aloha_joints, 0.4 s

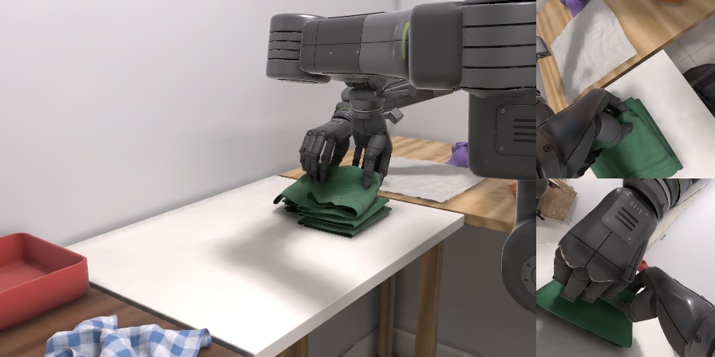R joints 64 62 -80 89 -34 56 86, 436 -205 65, 2 46 -89, 4 89 46, 3, tips 17 42 122, 21 61 125, 4 60 125, -13 56 122, -28 58 109. L joints 90 -19 -101 71 90 -69 -3, 339 -204 66, 3 46 -89, 4 89 46, 6, tips 15 -40 123, 21 -61 125, 4 -60 125, -12 -57 122, -27 -57 110. Torso joints 268. Base. Camera -96 897 408, 50 -82 -27, -86 -52 -1
[1.573, -0.326, -1.768, 1.240, 1.576, -1.212, -0.045, 0.06, 0.015, -0.040, 0.123, 0.021, -0.061, 0.125, 0.004, -0.060, 0.125, -0.012, -0.057, 0.122, -0.027, -0.057, 0.110, 1.115, 1.081, -1.404, 1.550, -0.588, 0.978, 1.509, 0.04, 0.017, 0.042, 0.122, 0.021, 0.061, 0.125, 0.004, 0.060, 0.125, -0.013, 0.056, 0.122, -0.028, 0.058, 0.109, 0.268, 0.000, 0.000, 0.000]

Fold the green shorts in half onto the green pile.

[1.540, -0.344, -1.749, 1.208, 1.541, -1.244, -0.054, 0.00, 0.018, -0.061, 0.114, 0.020, -0.047, 0.120, 0.004, -0.054, 0.123, -0.012, -0.055, 0.121, -0.027, -0.058, 0.110, 1.098, 1.077, -1.397, 1.527, -0.568, 0.991, 1.478, 0.00, 0.018, 0.060, 0.114, 0.020, 0.048, 0.121, 0.005, 0.055, 0.122, -0.012, 0.056, 0.122, -0.028, 0.058, 0.109, 0.267, 0.000, 0.000, 0.000]
